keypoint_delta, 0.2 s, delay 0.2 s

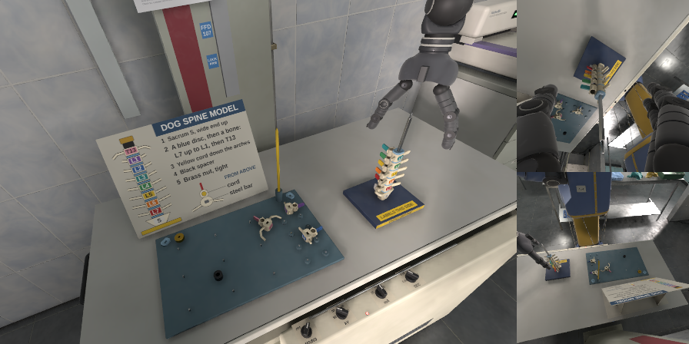R 345 381 544, -9 97 -21, 76 -7 -65, 152, tips 0 -91 177, 15 86 179, -15 86 179. Base. Camera 616, -6 67 74, 100 9 0

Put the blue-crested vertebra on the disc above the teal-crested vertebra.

R496493512506497483500505524t500511499i500492499m500492499 B500500500
